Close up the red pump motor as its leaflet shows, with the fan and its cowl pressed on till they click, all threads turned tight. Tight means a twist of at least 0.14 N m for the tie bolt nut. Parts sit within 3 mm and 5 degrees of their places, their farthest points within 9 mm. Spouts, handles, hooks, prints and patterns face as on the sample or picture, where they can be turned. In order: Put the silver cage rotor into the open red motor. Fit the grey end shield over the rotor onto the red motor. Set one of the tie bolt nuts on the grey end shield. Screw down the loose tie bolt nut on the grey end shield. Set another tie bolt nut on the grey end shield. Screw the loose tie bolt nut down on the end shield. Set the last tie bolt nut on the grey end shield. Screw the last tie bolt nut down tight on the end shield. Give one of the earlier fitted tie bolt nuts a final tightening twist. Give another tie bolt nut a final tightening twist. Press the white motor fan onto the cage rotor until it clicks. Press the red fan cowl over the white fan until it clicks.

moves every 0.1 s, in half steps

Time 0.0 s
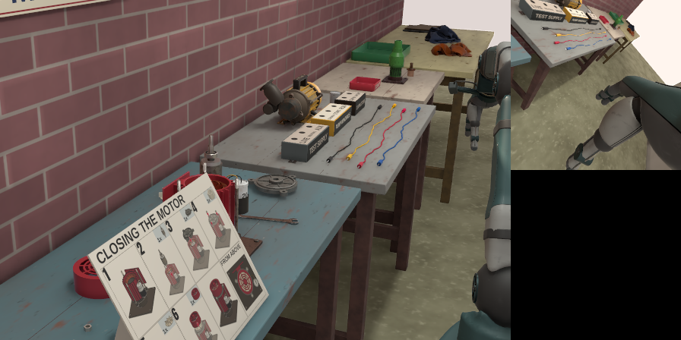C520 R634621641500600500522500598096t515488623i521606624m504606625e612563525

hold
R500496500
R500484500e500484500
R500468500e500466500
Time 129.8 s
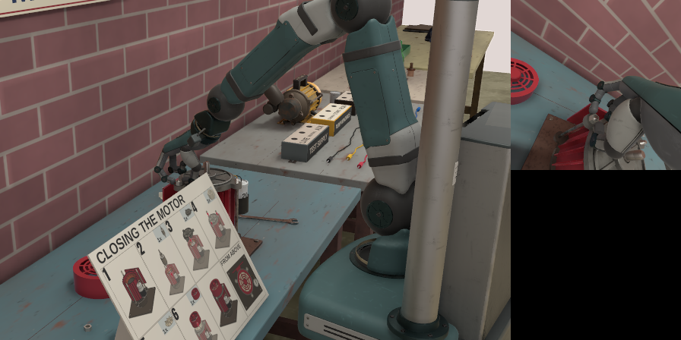C520 R461636591499600502421498562000t508536605i527556607m506544570e542532531

Ri497496499
Rt505503498
Rt505503498i497496498
Rt506503498i497496498
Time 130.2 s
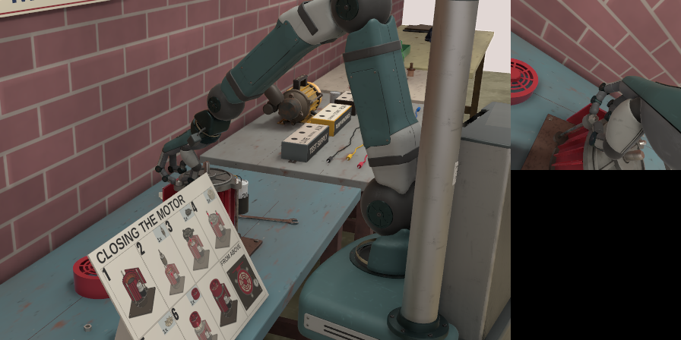C520 R461636591498600502421498562000t510536606i525556608m506544570e542532531

Ri496497498
Rt506504497
Rt506504497i497496497
hold
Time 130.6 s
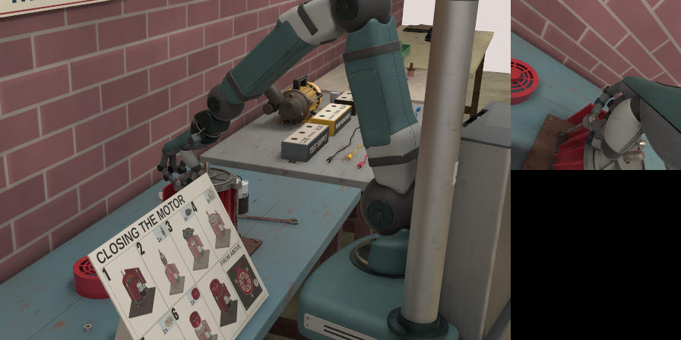C520 R461636591498600502421498562001t514535606i521558608m506544570e542532531

Rt502499500i499501500
Rt501498500i500503500
Rt500497500i500505500
Rt499498500i502504500
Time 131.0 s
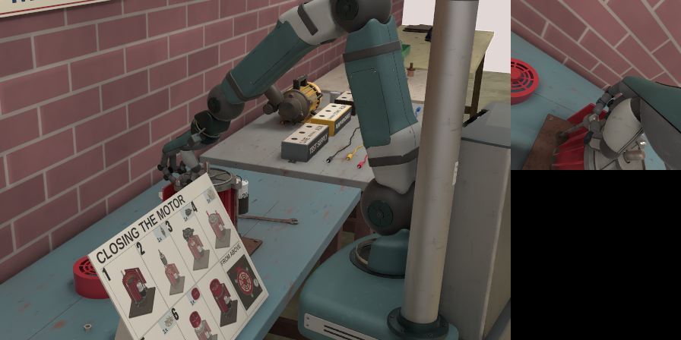C520 R461636591498600501421498562004t516533606i520561608m506544570e542532531

Rt496499500i505502500
Rt493501500i507498500
Rt492502500i507496500
Rt495502500i504496499
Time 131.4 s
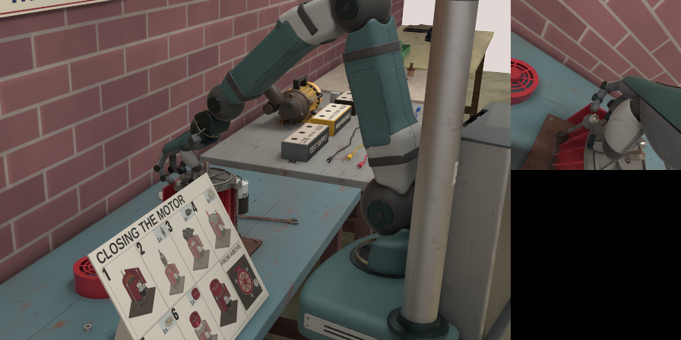C520 R461636591499600502421498562005t509533606i527561608m506544570e542532531

Rt500504500i500495499
Rt503507499i496493498
Rt504508498i495493498
Rt504505499
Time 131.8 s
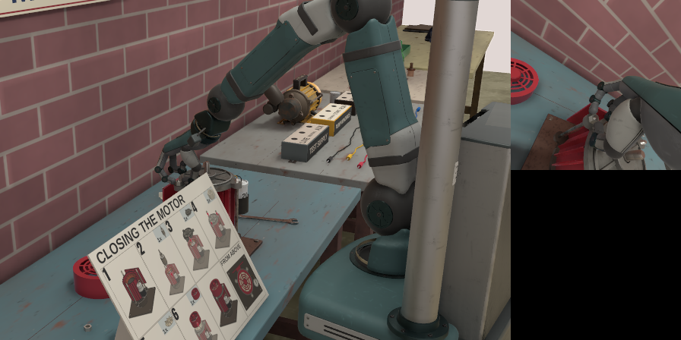C520 R461636591498600502421498562000t509537606i526556608m506544570e542532531

Ri497496498
Rt504504498
hold
Rt504504498
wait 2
Rt504504498
hold
Rt499498499i500502499
